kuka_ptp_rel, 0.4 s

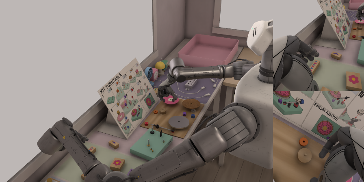R joints 38 52 -43 98 50 -76 41, 656 -326 77, -29 -2 -96, 96 6 -29, 29, tips 14 18 124, 17 78 124, 7 47 80, -11 44 71. L joints 40 49 -18 77 98 -79 -17, 676 313 167, -29 -42 -86, -74 67 -7, 104, tips 9 10 133, 25 -112 135, 7 -113 135, -11 -113 131. Torso joints 737. Base. Camera -202 1037 1114, 53 -67 -51, -80 -60 -5

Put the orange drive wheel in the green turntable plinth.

R: PTP_REL {A1 -1.00, A2 -5.93, A3 -1.15, A4 -0.45, A5 -16.47, A6 -4.60, A7 23.86}
R: GRIP(21.0)
R: SET_thumb({thumb_x 0.0, thumb_y 6.0, thumb_z 0.6})
R: SET_index({index_x 0.3, index_y -4.1, index_z 0.3})
L: PTP_REL {A1 0.01, A2 -0.02, A3 -0.01, A4 -0.06, A5 0.00, A6 0.00, A7 -0.04}
